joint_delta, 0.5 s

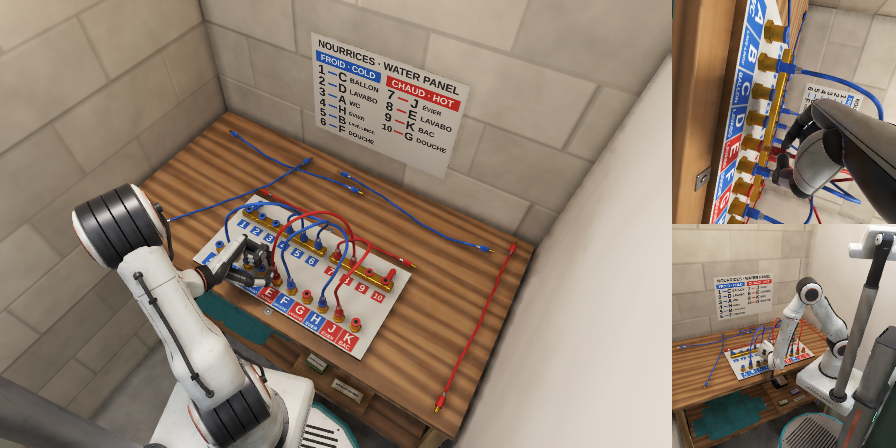R joints -50 30 139 112 -81 -61, 463 82 95, 25 -86 -45, 96 27 2, 2, tips 24 50 156, 26 81 157, 9 64 89, -14 61 80, -31 59 72. Torso joints 587. Base. Camera -89 -226 1124, 58 14 -80, 24 -97 0

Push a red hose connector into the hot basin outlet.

R499523493495500516499t504524486i505479486m500500500r500500500l501500500 B500500500
